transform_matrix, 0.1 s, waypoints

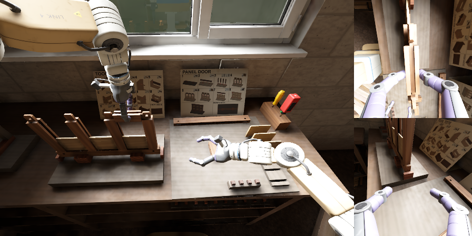R 436 -83 177, 39 77 -50, 91 -40 9, 77, tips 0 -51 146, 0 43 146. L 490 174 332, 7 6 -100, 100 3 7, 19, tips 0 16 145, 0 -19 146. Base. Head 0 46. Camera 96 -1 716, 69 0 -72, 0 -100 0
right matrix: 0.132 0.913 0.386 0.436 0.492 -0.398 0.774 -0.083 0.861 0.088 -0.502 0.177; gripper: 0.077; thumb: 0.000 -0.051 0.146; index: 0.000 0.043 0.146
left matrix: -0.032 0.997 0.070 0.490 0.998 0.028 0.058 0.174 0.056 0.071 -0.996 0.332; gripper: 0.019; thumb: 0.000 0.016 0.145; index: 0.000 -0.019 0.146
base: 0.000 0.000 0.000
head: -0.002 0.800

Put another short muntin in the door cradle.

right matrix: 0.481 0.608 0.632 0.471 0.377 -0.794 0.476 -0.136 0.791 0.009 -0.611 0.143; gripper: 0.055; thumb: 0.000 -0.038 0.146; index: 0.000 0.033 0.147
left matrix: -0.031 0.997 0.072 0.490 0.998 0.027 0.057 0.174 0.055 0.074 -0.996 0.326; gripper: 0.004; thumb: 0.000 -0.014 0.129; index: 0.000 0.026 0.115
base: 0.001 0.000 0.000
head: -0.006 0.801
